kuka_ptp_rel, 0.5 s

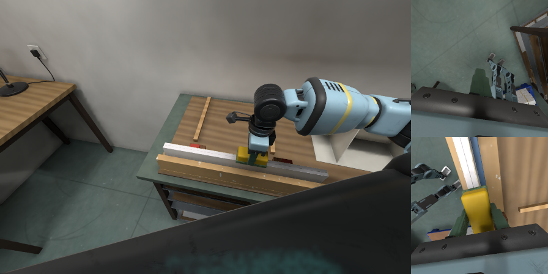R joints 86 56 -84 121 81 -89 2, 372 -243 978, -2 0 -100, 89 -45 -2, 45. L joints 67 96 -50 118 101 -99 42, 285 482 1092, -11 -4 -99, 30 -95 0, 0. Torso joints 506. Base. Head -14 49. Camera 104 -19 1428, 64 -16 -75, -25 -97 0

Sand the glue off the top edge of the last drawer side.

R: PTP_REL {A1 1.09, A2 -20.24, A3 0.57, A4 -15.30, A5 -0.59, A6 -2.48, A7 4.57}
R: GRIP(35.6)
